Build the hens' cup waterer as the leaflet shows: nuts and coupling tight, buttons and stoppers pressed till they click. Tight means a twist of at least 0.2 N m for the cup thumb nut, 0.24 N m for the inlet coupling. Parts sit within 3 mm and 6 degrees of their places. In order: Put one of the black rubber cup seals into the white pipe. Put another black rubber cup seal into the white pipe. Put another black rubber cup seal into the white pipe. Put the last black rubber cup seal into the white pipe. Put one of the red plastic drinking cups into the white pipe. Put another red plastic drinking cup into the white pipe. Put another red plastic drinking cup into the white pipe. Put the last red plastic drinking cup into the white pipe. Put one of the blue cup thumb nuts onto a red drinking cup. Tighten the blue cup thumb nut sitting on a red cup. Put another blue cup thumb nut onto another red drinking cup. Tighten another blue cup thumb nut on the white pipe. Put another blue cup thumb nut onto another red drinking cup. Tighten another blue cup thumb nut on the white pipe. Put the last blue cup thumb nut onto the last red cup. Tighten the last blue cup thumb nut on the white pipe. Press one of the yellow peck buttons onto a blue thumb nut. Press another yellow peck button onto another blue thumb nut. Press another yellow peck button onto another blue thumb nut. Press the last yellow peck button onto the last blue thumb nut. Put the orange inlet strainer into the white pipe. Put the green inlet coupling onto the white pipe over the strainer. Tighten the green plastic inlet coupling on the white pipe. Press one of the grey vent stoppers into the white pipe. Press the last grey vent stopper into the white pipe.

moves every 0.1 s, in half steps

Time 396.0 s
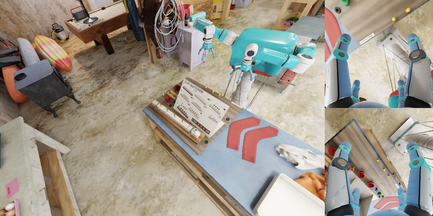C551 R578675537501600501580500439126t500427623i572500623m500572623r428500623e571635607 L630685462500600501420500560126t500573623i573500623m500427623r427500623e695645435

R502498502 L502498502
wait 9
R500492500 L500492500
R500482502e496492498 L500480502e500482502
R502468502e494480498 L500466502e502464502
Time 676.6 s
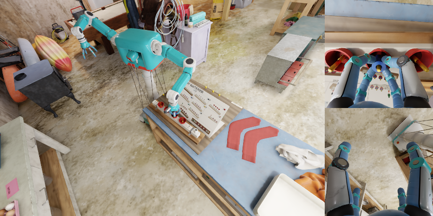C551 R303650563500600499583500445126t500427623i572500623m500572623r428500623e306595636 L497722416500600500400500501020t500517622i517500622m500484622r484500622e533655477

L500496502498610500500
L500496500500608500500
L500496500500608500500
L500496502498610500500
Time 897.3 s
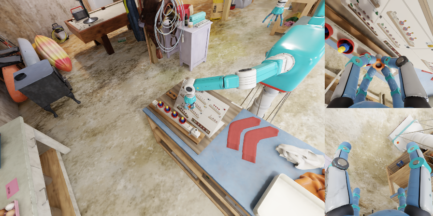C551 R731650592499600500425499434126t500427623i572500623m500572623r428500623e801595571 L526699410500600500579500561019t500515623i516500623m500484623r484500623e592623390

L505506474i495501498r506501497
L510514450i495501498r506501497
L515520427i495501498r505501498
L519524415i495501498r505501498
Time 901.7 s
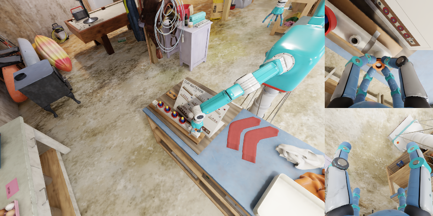C551 R731650592499600500425499434126t500427623i572500623m500572623r428500623e801595571 L535723375500600500579500561018t500515623i516500623m500484623r484500623e594629385

Li495502498r505502498
Li495502498r505502498
Li495502498r505502498
Li495502498r505502498
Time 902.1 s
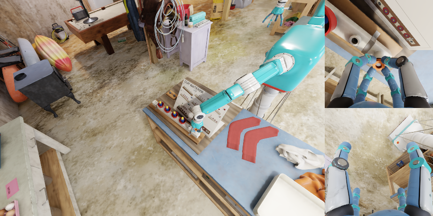C551 R731650592499600500425499434126t500427623i572500623m500572623r428500623e801595571 L535723375500600500579500561019t500515623i516500623m500484623r484500623e594629385

L500500498t500498499i498501499m500503499r503501499
L502502498t500499500i499500500m500501500r501500500
L502504498t500502500i501500500m500498500r498500500
L502502498t500503500i503500500m500497500r497500500
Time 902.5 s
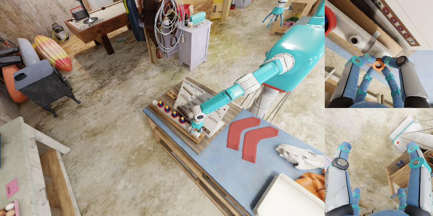C551 R731650592499600500425499434126t500427623i572500623m500572623r428500623e801595571 L535723374500600500579500561021t500516623i517500623m500482623r483500623e594629385

L502488498t500504500i504500500m500496500r496500500
L502460498t500509500i509500500m500492500r492500500
L502430500t500512500i512500500m500489500r488500500
L502406500i510500500
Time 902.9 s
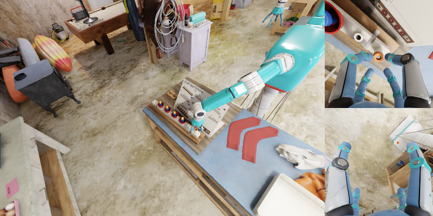C551 R731650592499600500425499434126t500427623i572500623m500572623r428500623e801595571 L535713374500600500579500561039t500527623i526500623m500474623r475500623e597625383

L508396506500498500500i506500500
L517394515
L531404531500498500500
L546418546
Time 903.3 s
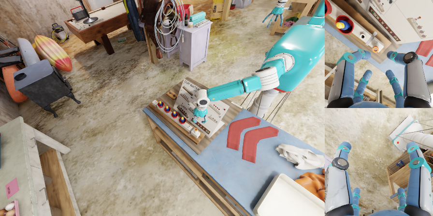C551 R731650592499600500425499434126t500427623i572500623m500572623r428500623e801595571 L540691380499600500578501562047t500530623i530500623m500470623r470500623e607615377

L558436560502498498500
L567454567502496498500
L571466573e549476480
L573472575500498500500
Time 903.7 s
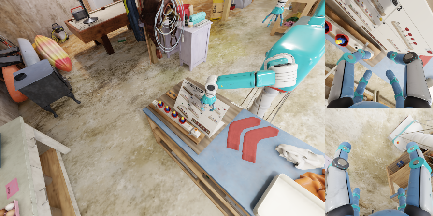C551 R731650592499600500425499434126t500427623i572500623m500572623r428500623e801595571 L554682395499600500577501564047t500530623i530500623m500470623r470500623e618607372

L573474577
L573474577502498498500
L571476577502496498500
L571478577
